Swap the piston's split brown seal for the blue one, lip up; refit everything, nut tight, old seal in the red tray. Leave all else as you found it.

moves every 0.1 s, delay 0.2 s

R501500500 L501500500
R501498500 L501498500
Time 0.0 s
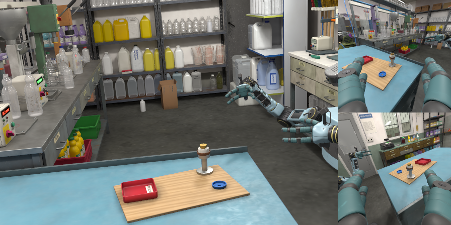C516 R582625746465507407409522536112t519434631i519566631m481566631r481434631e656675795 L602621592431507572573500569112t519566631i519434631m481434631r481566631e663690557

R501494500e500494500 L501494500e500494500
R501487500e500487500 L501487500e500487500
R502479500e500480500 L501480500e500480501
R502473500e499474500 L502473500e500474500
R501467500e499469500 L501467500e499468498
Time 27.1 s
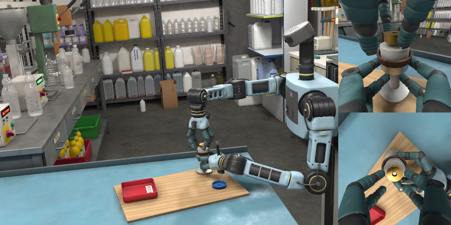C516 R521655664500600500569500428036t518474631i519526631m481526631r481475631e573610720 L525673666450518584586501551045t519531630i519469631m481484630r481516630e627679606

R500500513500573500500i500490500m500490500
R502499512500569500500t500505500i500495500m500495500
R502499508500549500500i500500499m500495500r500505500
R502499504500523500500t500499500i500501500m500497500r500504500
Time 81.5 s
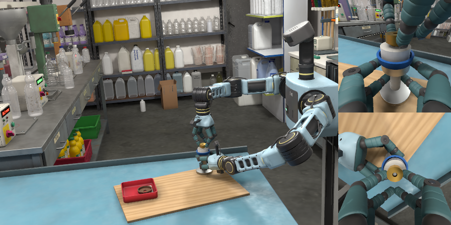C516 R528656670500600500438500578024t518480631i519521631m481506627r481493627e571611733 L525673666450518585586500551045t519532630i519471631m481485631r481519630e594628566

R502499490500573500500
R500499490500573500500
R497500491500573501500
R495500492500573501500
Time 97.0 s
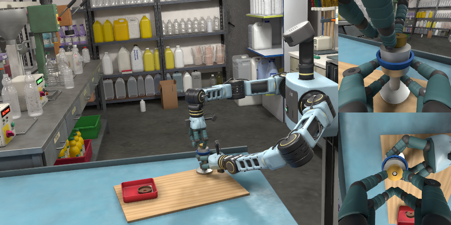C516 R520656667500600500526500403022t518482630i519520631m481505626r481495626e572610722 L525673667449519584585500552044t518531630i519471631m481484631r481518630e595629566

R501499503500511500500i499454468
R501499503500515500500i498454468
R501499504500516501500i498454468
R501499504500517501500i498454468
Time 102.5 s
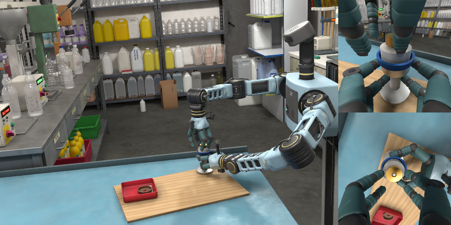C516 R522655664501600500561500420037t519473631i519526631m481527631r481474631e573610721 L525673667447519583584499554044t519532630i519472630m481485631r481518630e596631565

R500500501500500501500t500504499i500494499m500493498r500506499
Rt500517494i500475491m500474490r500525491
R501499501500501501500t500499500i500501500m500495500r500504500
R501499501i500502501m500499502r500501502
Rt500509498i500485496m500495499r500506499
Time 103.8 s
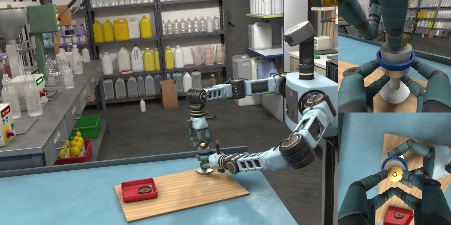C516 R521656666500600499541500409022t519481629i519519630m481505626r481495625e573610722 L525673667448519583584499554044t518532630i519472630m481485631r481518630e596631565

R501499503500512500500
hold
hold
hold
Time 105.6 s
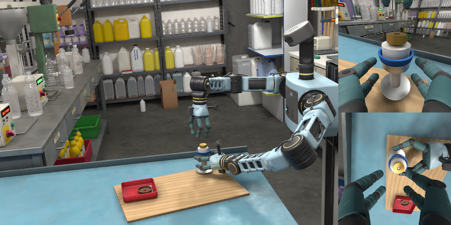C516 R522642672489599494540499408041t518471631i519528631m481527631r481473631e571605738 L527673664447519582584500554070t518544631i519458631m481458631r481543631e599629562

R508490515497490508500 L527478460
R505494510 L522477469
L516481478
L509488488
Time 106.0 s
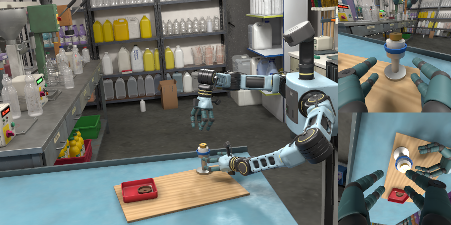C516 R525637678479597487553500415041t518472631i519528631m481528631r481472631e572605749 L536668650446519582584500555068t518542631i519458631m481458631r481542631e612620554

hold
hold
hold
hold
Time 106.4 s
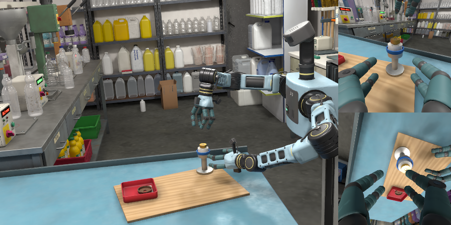C516 R525637678478597487554501416041t518472631i519528631m481528631r481472631e573606750 L538664646446519582584500554068t518542631i519458631m481458631r481542631e616618553

hold
hold
hold
hold
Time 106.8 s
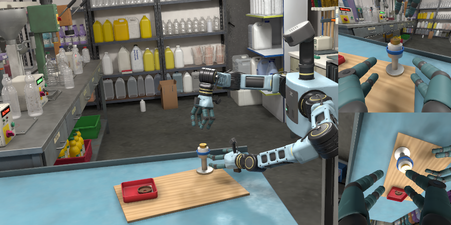C516 R525637678478597487554501416041t518472631i519528631m481528631r481472631e573606750 L538664646447519582584500554068t518542631i519458631m481458631r481542631e616618553

hold
hold
hold
hold
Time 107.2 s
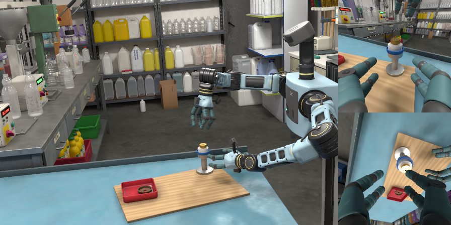C516 R525637678478597487554501416041t518472631i519528631m481528631r481472631e573606750 L538664646447519582584500554068t518542631i519458631m481458631r481542631e616618553

done
